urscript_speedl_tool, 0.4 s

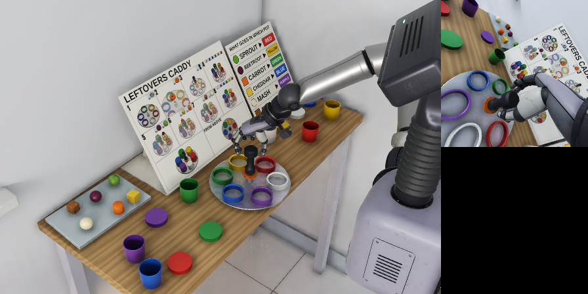R 78 833 1057, 1 100 0, -98 1 21, 49, tips 13 9 105, 20 70 105, 5 70 105, -8 34 55. Base. Camera 950, 0 61 79, 100 0 0

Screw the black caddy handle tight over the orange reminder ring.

speedl(in_tool([-0.004, -0.006, -0.001, 0.00, 0.00, -1.50]), a=5)
rq_move(101)
set_thumb([0.000, 0.000, 0.000])
set_index([0.000, 0.000, 0.000])
set_middle([0.000, 0.000, 0.000])
set_ring([0.000, 0.000, 0.000])
set_base([0.000, 0.000, 0.000])
